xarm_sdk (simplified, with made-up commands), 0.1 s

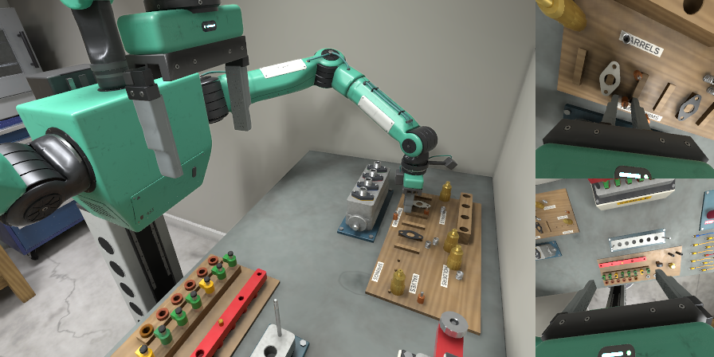R 465 -187 475, 0 0 -100, 0 -100 0, 110. L 630 422 30, 0 0 -100, 16 -99 0, 24. Base. Camera 674 -411 592, -47 73 -50, 87 49 -9
right.set_servo_cartesian([464.5, -186.5, 474.5, -180.0, 0.1, 0.0])
right.set_gripper_position(850)
left.set_servo_cartesian([629.9, 422.1, 30.4, -180.0, 0.1, 9.2])
left.set_gripper_position(183)
base.move(0.0, 0.0, 0.0)

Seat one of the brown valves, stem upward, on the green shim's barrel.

right.set_servo_cartesian([464.8, -186.3, 474.4, -180.0, 0.1, 0.0])
left.set_servo_cartesian([630.2, 421.5, 30.1, -180.0, 0.2, 9.2])
left.set_gripper_position(55)
base.move(0.2, -0.2, 0.0)
